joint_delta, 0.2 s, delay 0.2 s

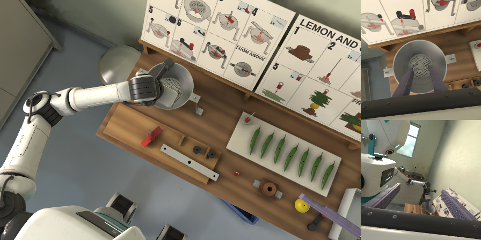R joints 23 55 29 107 -36 91 -43, 330 -268 1265, 9 99 -7, 98 -8 16, 128. L joints 56 29 -54 100 -134 98 53, 548 148 897, 35 -1 -94, 0 -100 1, 46. Torso joints 364. Base. Camera 283 -59 1915, 19 11 -97, 51 -86 0

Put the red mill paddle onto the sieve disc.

R497498502501499501499500 L602495391637555639887500 T501 B500500500
